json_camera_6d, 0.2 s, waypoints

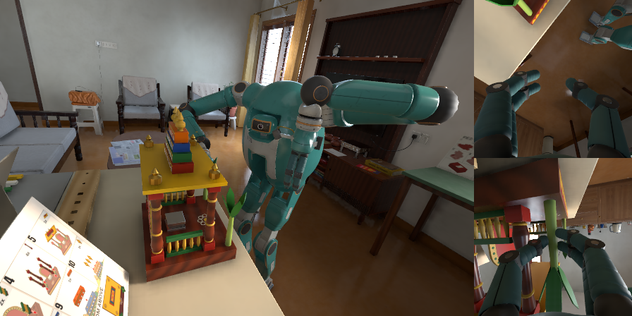R -121 101 853, 16 70 -70, 97 0 23, 9, tips 0 -15 146, 12 11 147, -12 13 146. L 157 61 599, -12 92 38, 43 -30 85, 40, tips 0 29 145, 12 -28 146, -12 -28 146. Base. Camera 539, 12 -92 -38
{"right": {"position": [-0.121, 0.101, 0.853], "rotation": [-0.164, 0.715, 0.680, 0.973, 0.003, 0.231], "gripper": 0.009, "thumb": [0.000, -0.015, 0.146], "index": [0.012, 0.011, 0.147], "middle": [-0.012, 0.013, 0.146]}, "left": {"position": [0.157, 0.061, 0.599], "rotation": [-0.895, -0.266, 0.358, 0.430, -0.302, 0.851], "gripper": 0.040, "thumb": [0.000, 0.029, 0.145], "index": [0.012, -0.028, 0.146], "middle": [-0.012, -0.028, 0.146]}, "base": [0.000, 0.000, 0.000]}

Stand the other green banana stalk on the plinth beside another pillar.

{"right": {"position": [-0.121, 0.101, 0.854], "rotation": [-0.163, 0.712, 0.683, 0.973, 0.003, 0.229], "gripper": 0.011, "thumb": [0.000, -0.016, 0.146], "index": [0.012, 0.013, 0.147], "middle": [-0.012, 0.014, 0.146]}, "left": {"position": [0.157, 0.060, 0.599], "rotation": [-0.895, -0.266, 0.358, 0.430, -0.302, 0.851], "gripper": 0.040, "thumb": [0.000, 0.029, 0.145], "index": [0.012, -0.028, 0.146], "middle": [-0.012, -0.028, 0.146]}, "base": [0.000, 0.000, 0.000]}
